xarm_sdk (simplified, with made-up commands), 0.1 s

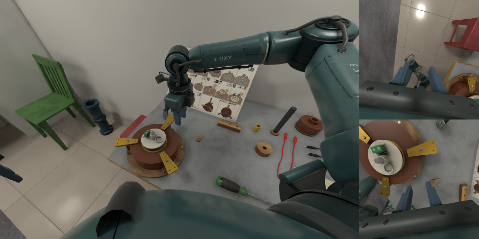R 439 -140 159, -3 -2 -100, 70 -71 -1, 33. L 331 330 182, 0 0 -100, 71 -70 0, 46. Base. Head -18 46. Camera 106 -25 513, 66 -22 -72, -32 -95 0
right.set_servo_cartesian([438.7, -139.5, 158.9, -179.6, 2.4, 44.7])
right.set_gripper_position(253)
left.set_servo_cartesian([330.5, 329.9, 182.2, 179.8, -0.1, 45.3])
left.set_gripper_position(357)
base.move(0.0, 0.0, 0.0)
head.move(-18.4, 45.7)

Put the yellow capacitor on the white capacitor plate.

right.set_servo_cartesian([431.4, -193.0, 147.3, -179.8, 2.2, 44.6])
left.set_servo_cartesian([330.2, 329.8, 182.2, 179.8, -0.2, 45.3])
